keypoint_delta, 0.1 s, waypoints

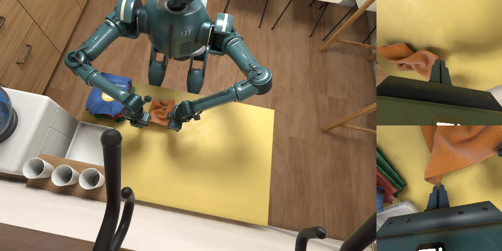R -175 973 333, -1 100 -9, 95 -2 -32, 3. L -31 975 343, -35 94 3, -18 -3 -98, 2. Base. Camera 1796, 6 94 33, 100 -6 0

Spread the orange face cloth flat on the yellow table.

R503459500507500491496498487 L524459490505500484504502484 B500501500
